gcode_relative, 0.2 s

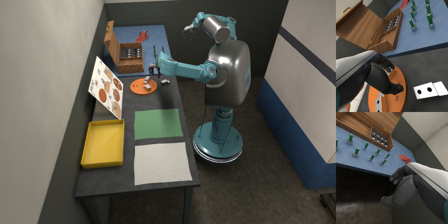R 500 -327 169, 1 0 -100, 100 1 1, 52, tips 15 13 124, 21 80 125, 4 80 125. L 530 204 82, 0 0 -100, -96 28 0, 52, tips 15 -13 125, 21 -80 126, 4 -80 125. Base. Camera -285 1509 1089, 35 -65 -67, -88 -47 -1

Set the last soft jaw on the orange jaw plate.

T1 G91 G1 X0.0 Y0.0 Z0.0 A0.0 B0.0 C0.0 S52.0
T2 G91 G1 X-37.9 Y-14.2 Z-6.2 A0.1 B0.0 C-10.2 S52.2
